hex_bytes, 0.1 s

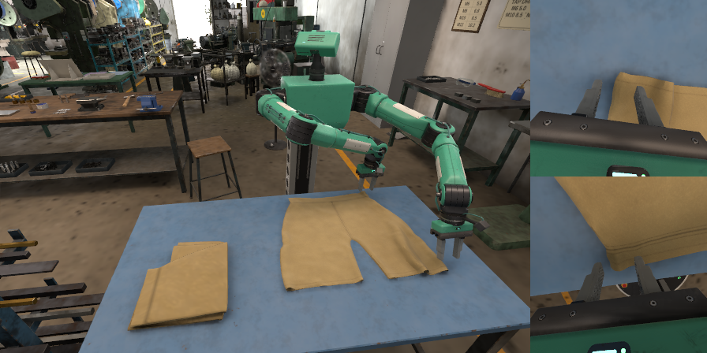R 463 708 1006, -1 100 -1, -99 -1 -13, 45. L 606 702 600, 4 94 -33, -99 0 -11, 47. Base. Camera 1564, -1 54 84, 100 1 0

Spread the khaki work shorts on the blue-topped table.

7FE7EF81380080080098580480380E800800800930800800800
